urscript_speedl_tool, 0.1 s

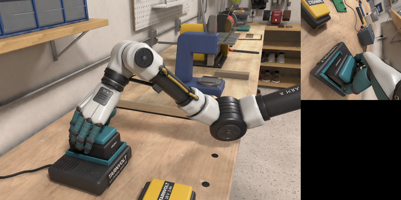R -151 349 563, -34 92 20, -36 7 -93, 70, tips 15 5 125, 21 90 125, 5 90 125, -12 89 122, -27 87 109. Camera 432, -1 40 91, 100 3 0

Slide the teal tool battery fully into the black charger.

speedl(in_tool([0.012, 0.003, 0.031, 0.00, 0.00, 0.00]), a=5)
rq_move(107)
set_thumb([0.000, 0.000, 0.000])
set_index([0.000, 0.000, 0.000])
set_middle([0.000, 0.000, 0.000])
set_ring([0.000, 0.000, 0.000])
set_little([0.000, 0.000, 0.000])
